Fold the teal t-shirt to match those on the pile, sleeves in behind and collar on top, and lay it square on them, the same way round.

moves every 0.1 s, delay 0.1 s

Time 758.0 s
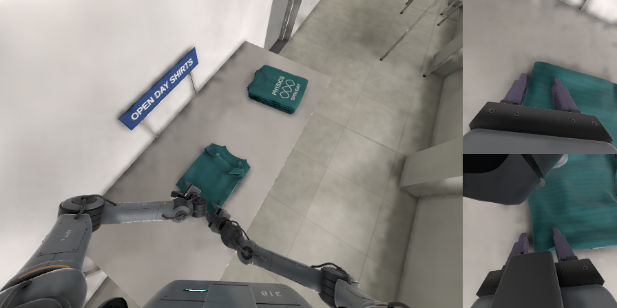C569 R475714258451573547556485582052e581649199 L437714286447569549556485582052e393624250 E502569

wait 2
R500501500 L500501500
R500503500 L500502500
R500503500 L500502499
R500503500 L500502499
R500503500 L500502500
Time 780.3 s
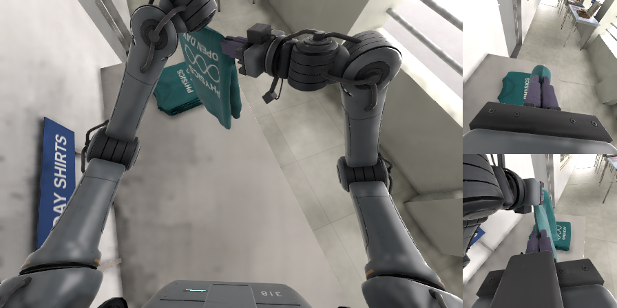C569 R497565347430529566569500573007e586602277 L466565381468547582593500536008e429591288 E502569

Re497504508 Le506510504
Re497503508 Le506509504
Re497503507 Le506508504
Re497503507 Le506508503
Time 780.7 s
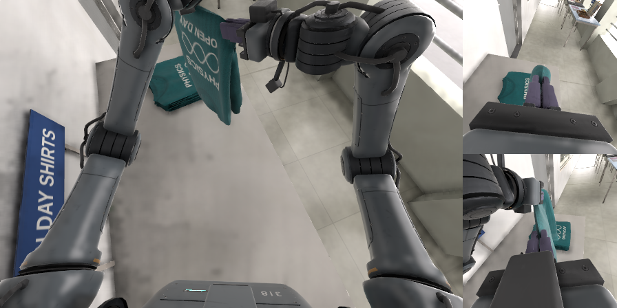C569 R497556347430529566569500573007e585594281 L466555381468547582593500536008e432586290 E502569

R500500500e497503506 L500500500e506508503
Re497503506 Le505508503
Re497502505 Le505507503
Re498502504 Le505505502
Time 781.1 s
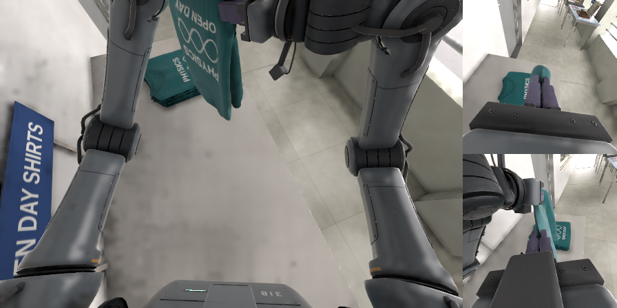C569 R497546347430529566569500573007e583586284 L466546381468547582593500536008e435581291 E502569

Re498502503 Le503504502
Re499502502 Le502504501
R500501500e499502502 Le502503501
Re499501502 Le502503501
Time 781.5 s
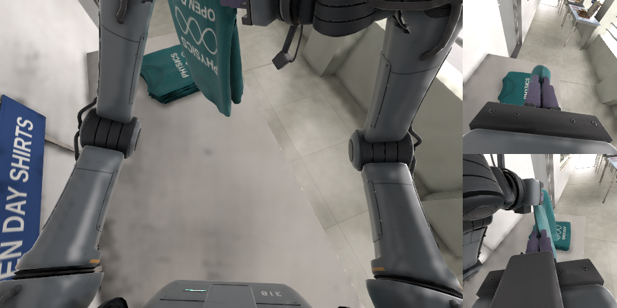C569 R497541347430529566569500573007e582582285 L466541381468547582593500536008e437577292 E502569

L500501501
hold
Re499501500 L501500500e501501500
hold
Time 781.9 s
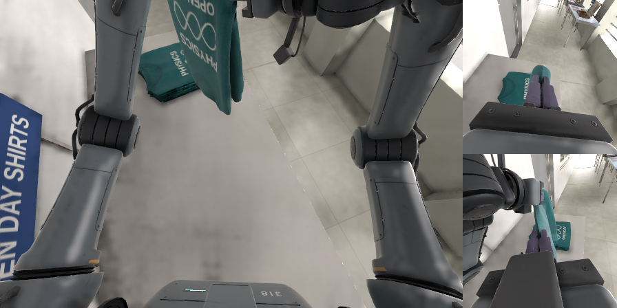C569 R497540347430529566569500573007e582580286 L466539381468547582593500536008e437576292 E502569

hold
hold
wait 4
E501499
E510483
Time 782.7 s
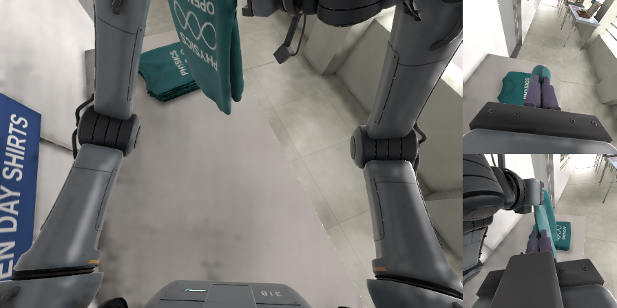C569 R497539347430529566569500573007e582580286 L466539381468547582593500536008e437576292 E502569

E527455
E545426
E554410
E551416
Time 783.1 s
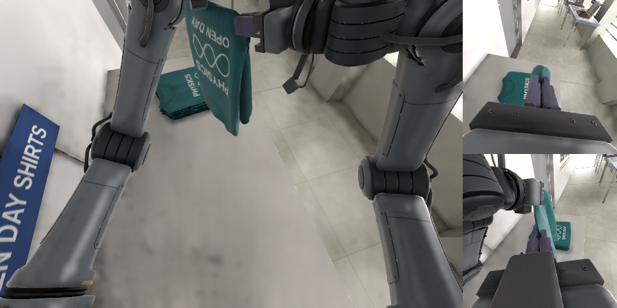C557 R511543343439529574577500564007e588583272 L484542381479547586597500524008e445579296 E509557

E535442
hold
hold
hold
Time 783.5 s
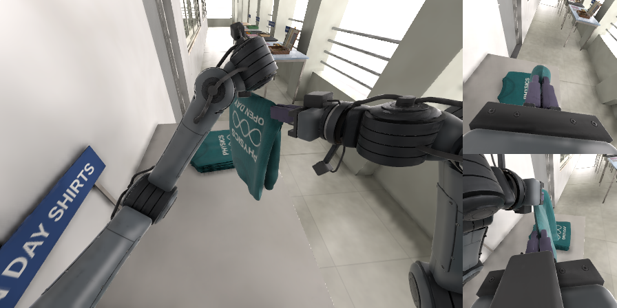C542 R528547337451529582586500552007e593588255 L507547378492547588600500510008e455584301 E518542

hold
hold
hold
R487500510e499494502 L491500512500501500500
R475499520501500501500e492491506 L482500524500502500500
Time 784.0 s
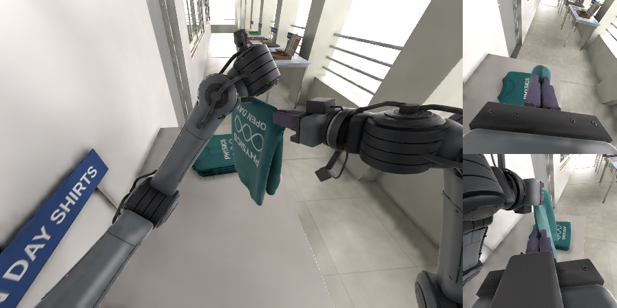C542 R526548339451529582586500551007e592587255 L506547380492547588600500509008e454584301 E518542

R471498524502499501500e485495509 L477499528501503500500
R472499524502499501500e481497510 L478499526501503500500
R473500522502500501500e482498509 L481501524500503500500
R473499521502500501500 L481500524500503500500
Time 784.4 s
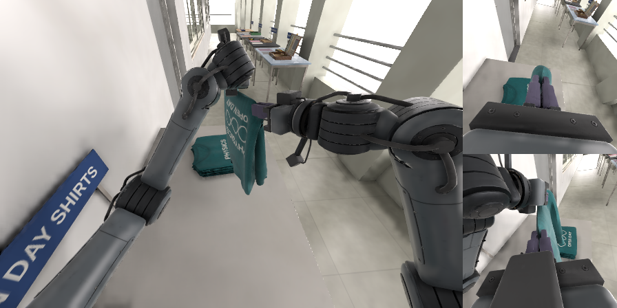C542 R515548348450527582585500552007e587585258 L497547390495546588600500505008e450583302 E518542

R474498521502499501500 L480500524501503500500
R474498521502499502500 L480500523501502500500
R475500519 L481500521501502500500
R476499518502500501500 L482499520501503500500
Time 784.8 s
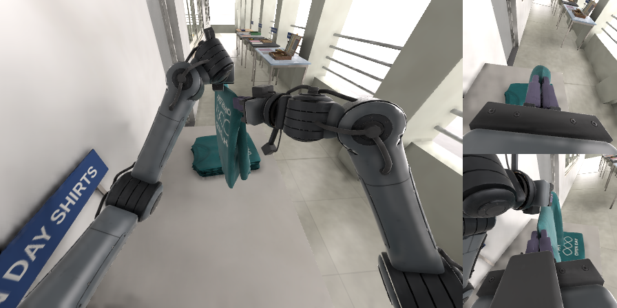C542 R502547358448524582585500553007e576583263 L488547402499546589600500501008e444581303 E518542

R476499518503500501500 L482500520500503500500
R476499517502499501500 L482500519500503500500
R478499516502499501500 L482500518501502500500
R479499515 L483500517501502500500
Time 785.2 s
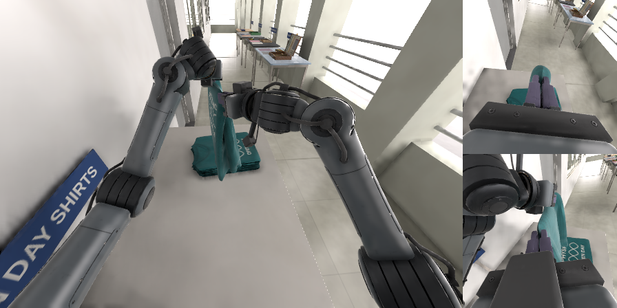C542 R492547365447522582584500554007e570581265 L480547409502546589600500498008e441578304 E518542

R479500514502500501500 L484500515500503500500
R479499513502499502500 L483500514500503500500e495496499
R480499512502499502500 L483499513501503500500
R482499511 L484499512
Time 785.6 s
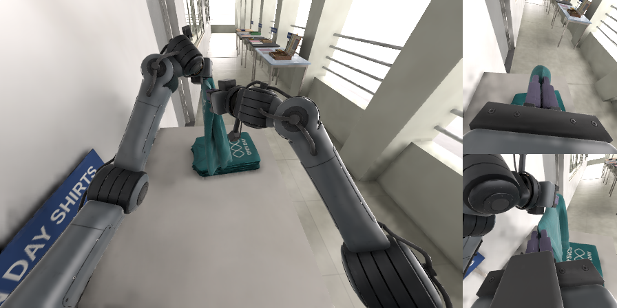C542 R482547372446518582583500555007e560577266 L472547417506546589600500493008e437575304 E518542

R482499510502500501500 L484500511501502500500
R482499510502500501500 L484501511
R483500510502500501500 L483500511500502500500
R483500509502500501500 L484500510500503500500
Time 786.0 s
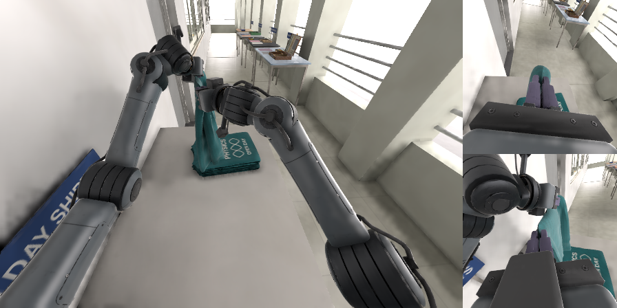C542 R475547376445516582583500555007e554575267 L465547421508545589600500491008e435573304 E518542

R483500509502499502500 L484500509501502500500
R484500508 L484501509501502500500
R485501508502500501500 L484501509
R484500508502500501500 L485501508501502500500
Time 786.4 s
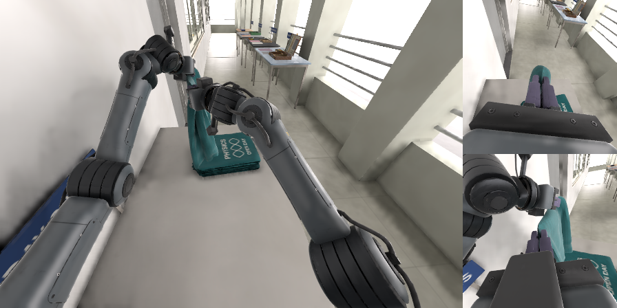C542 R467547380444512582583500556007e545571267 L457547425511545589599500488008e431569304 E518542

R486501507502500501500 L485501507501502500500
R487501506502500501500 L485501507500502500500
R488502505502500502500e489491499 L487502506500502500500
R488501504e490489497 L489502505501502500500
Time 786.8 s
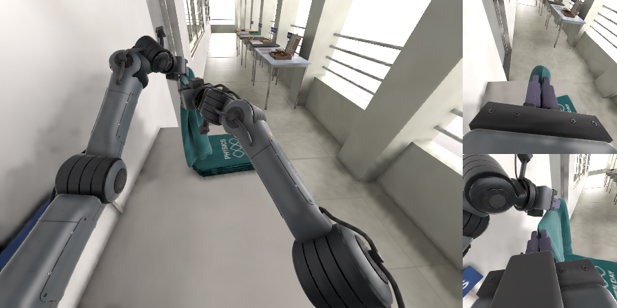C542 R460548383444509582583500556007e538568266 L451548428514544589599500485008e429566303 E518542

R490502504502500501500e492488497 L491502504501503500500
R491502503e494486497 L491502503
R492504502501500501500e497484497 L492504503501502500500
R494506502501500501500e498486497 L493506503
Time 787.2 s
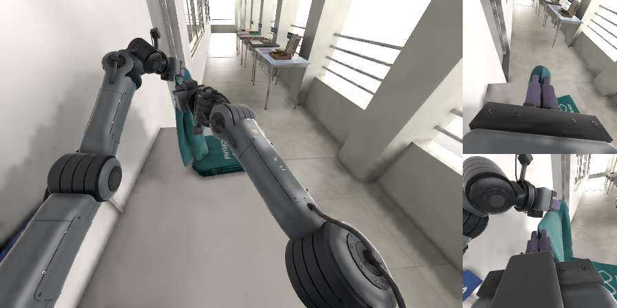C542 R457549384444507582583500556007e535563265 L447549429516544589598500482008e427565303 E518542

R496509502e498492497 L494509502501502500500
R496512501e500497498 L495511501
R496514500501500501500e503503501 L496514501501501500500
R498513500 L497513501501502500500
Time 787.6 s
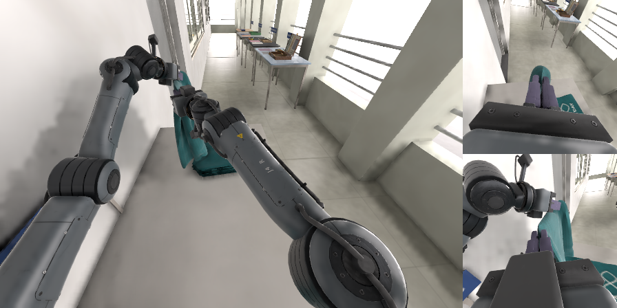C542 R454554385443505582582500557007e534560264 L444554430518542589598500480008e424570303 E518542

R499508500 L498509501
hold
hold
hold
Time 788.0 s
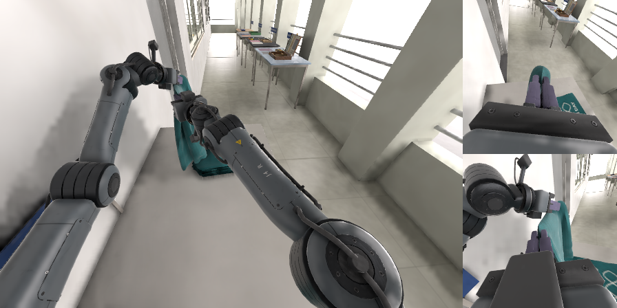C542 R454556385443505582582500557007e534561264 L444556430520542589598500478008e423571303 E518542

R500500500
hold
hold
hold
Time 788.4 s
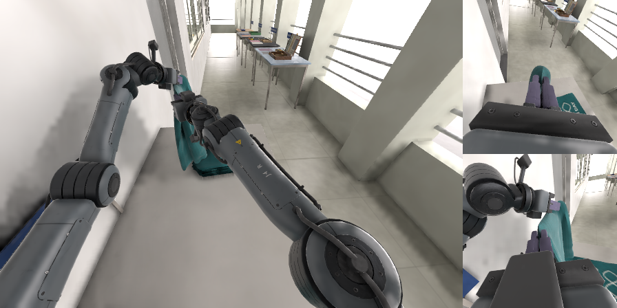C542 R454557385443505582582500557007e534561264 L444556430520542589598500478008e423571303 E518542

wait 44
B500500505
B500500514
B500500520
B500500515
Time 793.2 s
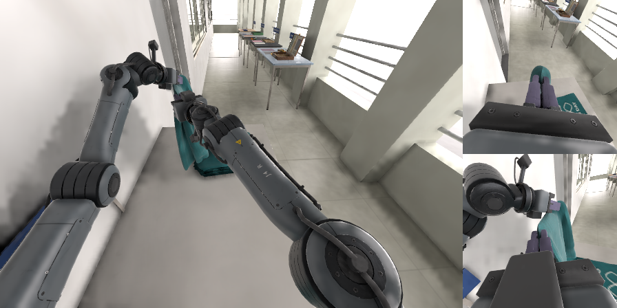C542 R454557385443505582582500557007e534561264 L444557430520542589598500478008e423571303 E518542

hold
hold
hold
hold
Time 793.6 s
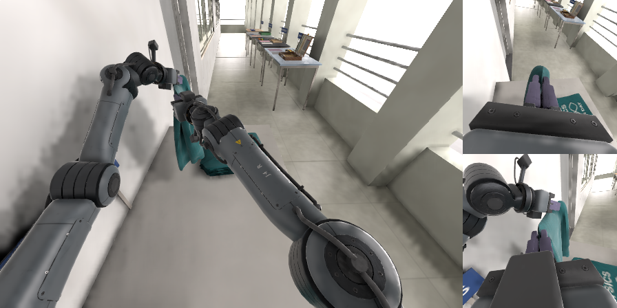C542 R454557385444505582583500556007e534561264 L444557430520542588598500478008e423571303 E518542

hold
hold
hold
hold
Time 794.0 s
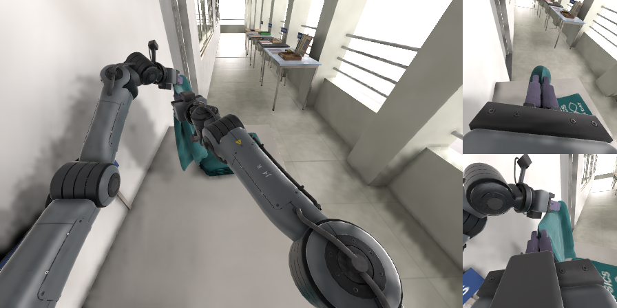C542 R454557385443505582582500557007e534561264 L444556430520542589598500478008e423571303 E518542

hold
hold
hold
hold
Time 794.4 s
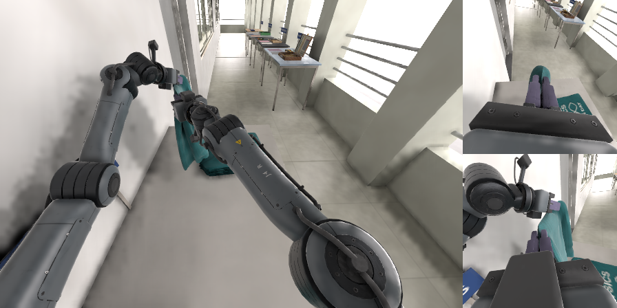C542 R454557385444505582582500557007e534561264 L444556430520542589598500478008e423571303 E518542

hold
hold
hold
hold
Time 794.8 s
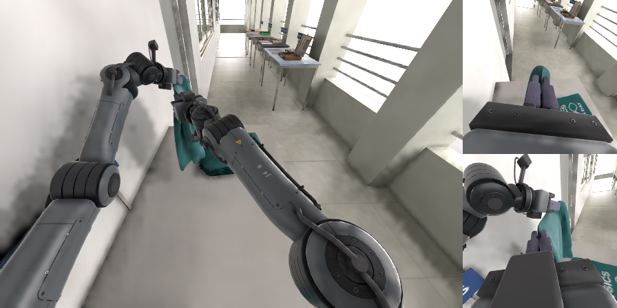C542 R454557385444505582582500557007e534561264 L444556430520542589598500478008e423571303 E518542

hold
hold
hold
R500509500500501500500 L501509500
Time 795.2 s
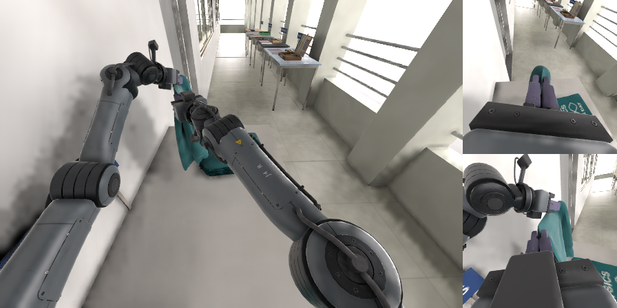C542 R454557385444505582582500557007e534561264 L444556430520542589598500478008e423571303 E518542

R499517501 L501517501500501500500
R499519500499502499500 L502520501
R499517500499502499500 L503516501501501500500
R500513501500502500500 L504513502501502500500
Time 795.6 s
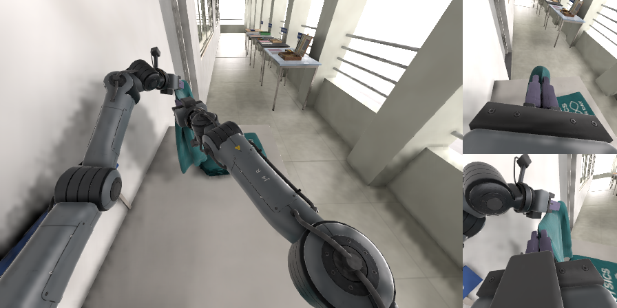C542 R454563385445507584584500555007e534564265 L445563430520542588597500477008e422577303 E518542

R502510502500502500500 L505511502
R503508502 L507508502500501499500
R506506501500501500500 L509506502
R511504502500502500500 L512504503
